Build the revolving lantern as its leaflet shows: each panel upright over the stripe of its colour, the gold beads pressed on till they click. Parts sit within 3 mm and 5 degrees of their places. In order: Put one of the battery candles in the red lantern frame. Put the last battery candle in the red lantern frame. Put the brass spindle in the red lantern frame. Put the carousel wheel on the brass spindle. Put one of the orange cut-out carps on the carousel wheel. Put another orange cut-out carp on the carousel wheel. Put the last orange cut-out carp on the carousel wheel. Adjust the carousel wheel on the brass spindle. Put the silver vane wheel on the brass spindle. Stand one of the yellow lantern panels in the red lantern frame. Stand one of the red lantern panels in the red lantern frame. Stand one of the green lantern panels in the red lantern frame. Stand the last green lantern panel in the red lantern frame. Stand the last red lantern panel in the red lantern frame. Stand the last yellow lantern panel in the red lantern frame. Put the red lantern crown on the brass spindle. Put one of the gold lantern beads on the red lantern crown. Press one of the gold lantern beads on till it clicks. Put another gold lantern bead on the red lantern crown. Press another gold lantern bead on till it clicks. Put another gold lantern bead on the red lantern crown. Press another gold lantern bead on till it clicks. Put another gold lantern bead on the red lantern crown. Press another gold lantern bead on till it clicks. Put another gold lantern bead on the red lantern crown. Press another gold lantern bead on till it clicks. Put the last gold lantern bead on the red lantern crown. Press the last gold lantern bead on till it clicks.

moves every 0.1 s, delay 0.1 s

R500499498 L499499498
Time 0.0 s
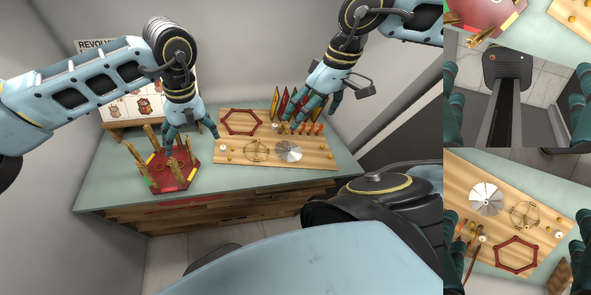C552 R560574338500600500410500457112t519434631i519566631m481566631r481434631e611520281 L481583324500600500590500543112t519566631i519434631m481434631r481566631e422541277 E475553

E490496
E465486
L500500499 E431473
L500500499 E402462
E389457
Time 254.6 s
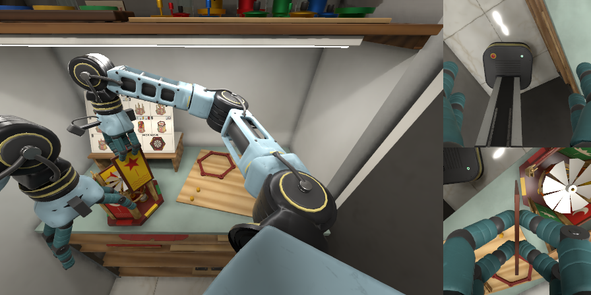C539 R429579343497600493416501555000t518493630i519507630m481506630r481493630e503549350 L436587294500600500550500587112t519566631i519434631m481434631r481566631e413544222 E440539

R481499506501491502500
R486499505501494501500
R491499503501496501500
R496499501
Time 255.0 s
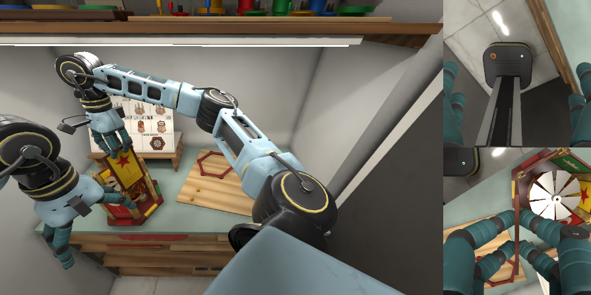C539 R423579345497600493412500547000t518493630i519507630m481506630r481493630e498548348 L436587294500600500550500587112t519566631i519434631m481434631r481566631e413544222 E440539

hold
hold
hold
R501502498500500501500
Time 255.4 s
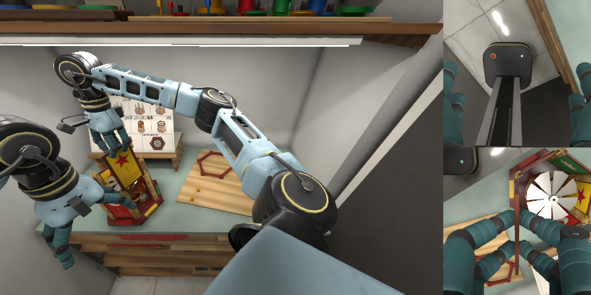C539 R423579346496600494412499547000t518493630i519507630m481506630r481493630e498547348 L436587294500600500550500587112t519566631i519434631m481434631r481566631e413544222 E440539

R502506498
R502508498
R502510499
R501513499
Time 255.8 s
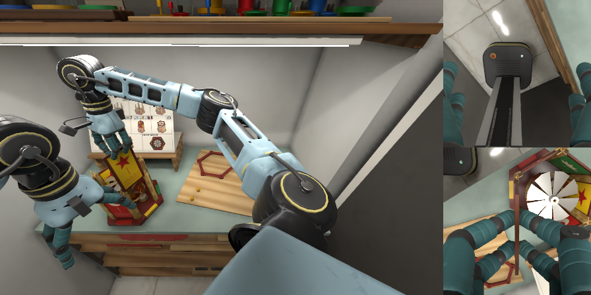C539 R423581346495600494412499547000t518493630i519507630m481506630r481493630e499549348 L436587294500600500550500587112t519566631i519434631m481434631r481566631e413544222 E440539

R501520499
R501529498
R501538498
R501543498
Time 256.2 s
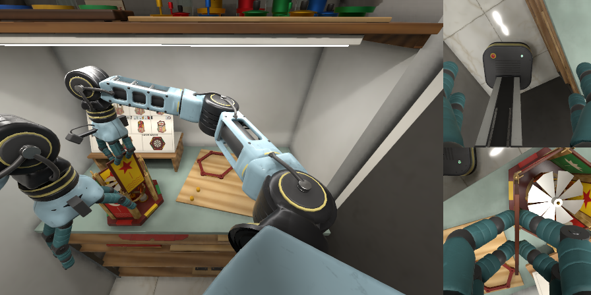C539 R423589346495600494412499547000t518493630i519507630m481506630r481493630e500552349 L436587294500600500550500587112t519566631i519434631m481434631r481566631e413544222 E440539

R501547499
R501547499
R501548498
R501547498
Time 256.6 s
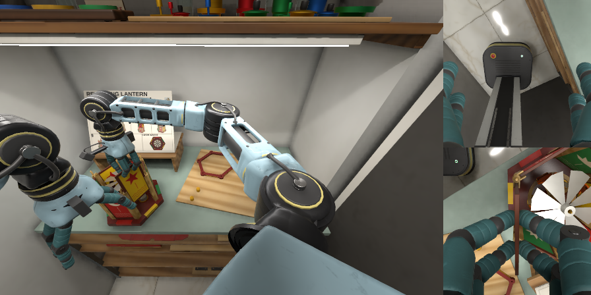C539 R423604346496600494412499547000t518493630i519507630m481506630r481493630e502558350 L436587294500600500550500587112t519566631i519434631m481434631r481566631e413544222 E440539

R501546498
R501539499
R501532499
R501524499
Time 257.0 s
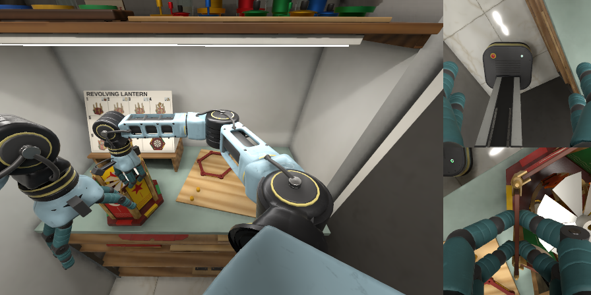C539 R423617346496600493412499547000t518493630i519507630m481506630r481493630e502563350 L436587294500600500550500587112t519566631i519434631m481434631r481566631e413544222 E440539

R500517499
R501510498
hold
hold
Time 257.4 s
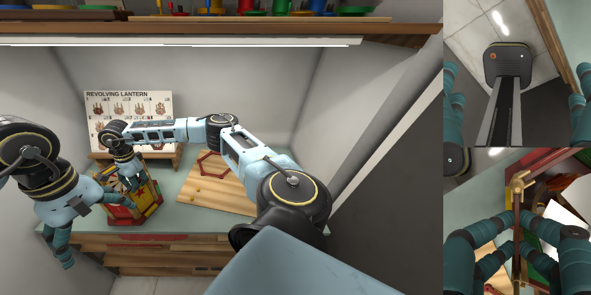C539 R423622346495600494412499547000t518493630i519507630m481506630r481493630e502565350 L436587294500600500550500587112t519566631i519434631m481434631r481566631e413544222 E440539

hold
R500500499t500512494i500481489m500481490r500520489
Rt500499500i500499500m500501500r500501500
Rt500498500i500502500m500502500r500498500
Rt500496500i500504500m500504500r500496500
hold
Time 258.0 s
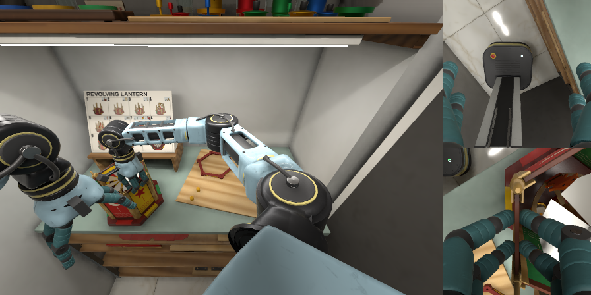C539 R423622346495600494412499547003t519490630i519509630m481509631r481490631e502565350 L436587294500600500550500587112t519566631i519434631m481434631r481566631e413544222 E440539

hold
Rm500503500
Rt500498500i500502500m500503500r500498500
R502493499t500498501i500502501
R503483500501502500500i500502501r500498501
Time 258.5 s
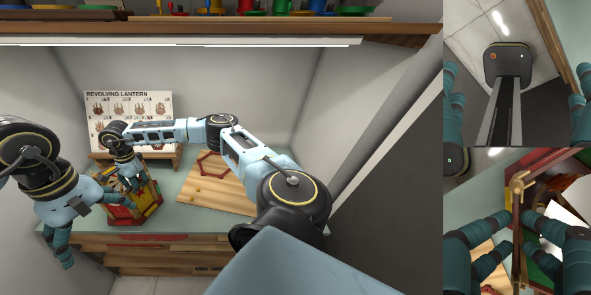C539 R423622346495600494412499547009t519487630i519512630m481513631r481487630e502565350 L436587294500600500550500587112t519566631i519434631m481434631r481566631e413544222 E440539

R507468503501504500500t500499501m500501500
R512453507500507500500
R522452513500512499500t500489500i500511500m500511500r500490500
R533464522500518499500r500490500
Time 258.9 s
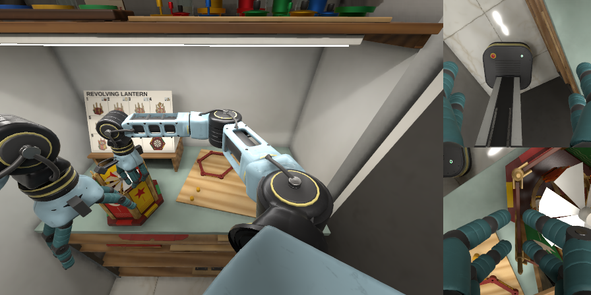C539 R426610348495600494415498552014t519484631i519515631m481515631r481485631e506561351 L436587294500600500550500587112t519566631i519434631m481434631r481566631e413544222 E440539

R541483528500522498500
R547503532500525498500t500497500m500504500
R549518533500527498500
R549530533501527498500
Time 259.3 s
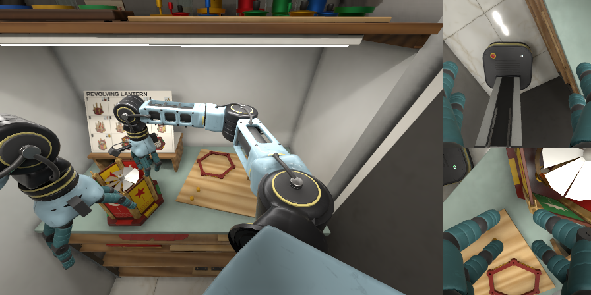C539 R439608358495600496430499572032t519476631i519524631m481524631r481476631e518560354 L436587294500600500550500587112t519566631i519434631m481434631r481566631e413544222 E440539

R549537533501527497500
R549541533501527497500
R549542534500527497500
R549543534501528498500
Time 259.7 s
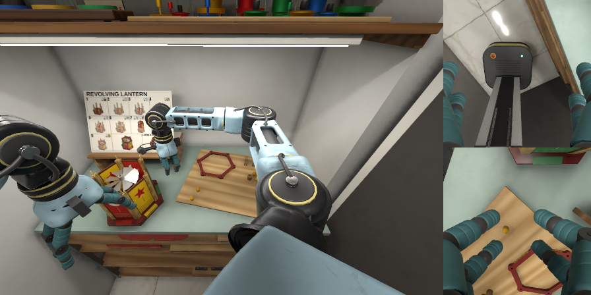C539 R454620368496600498454501589032t519476631i519524631m481524631r481476631e531562355 L436587294500600500550500587112t519566631i519434631m481434631r481566631e413544222 E440539

R549543534501528498500
R549543534501527498500
R550543534501527498500
R549543533501527498500
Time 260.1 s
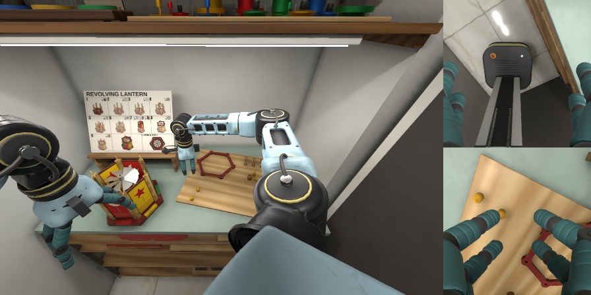C539 R468634380498600499482501598032t519476631i519524631m481524631r481476631e540563354 L436587294500600500550500587112t519566631i519434631m481434631r481566631e413544222 E440539

R548541533501527498500
R546539531501525499500
R541534527501522499500
R533527522501517499500
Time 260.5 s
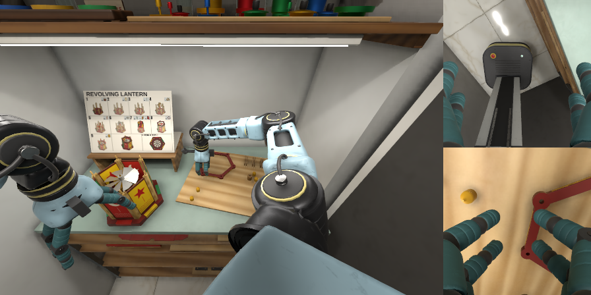C539 R483647390499600499510501599032t519476631i519524631m481524631r481476631e544565352 L436587294500600500550500587112t519566631i519434631m481434631r481566631e413544222 E440539

R522518514501512499500
hold
R505503503
R502500500
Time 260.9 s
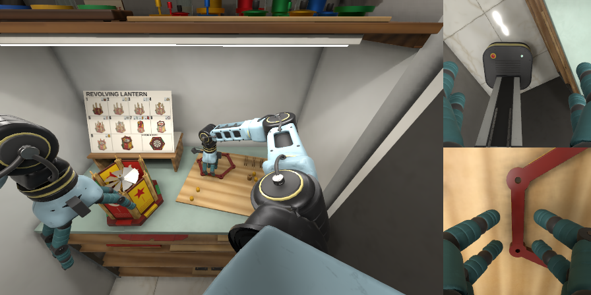C539 R488652394500600500520500598032t519476631i519524631m481524631r481476631e545566352 L436587294500600500550500587112t519566631i519434631m481434631r481566631e413544222 E440539

hold
hold
R501508498501500500500
R501517498e493503501
R501524498
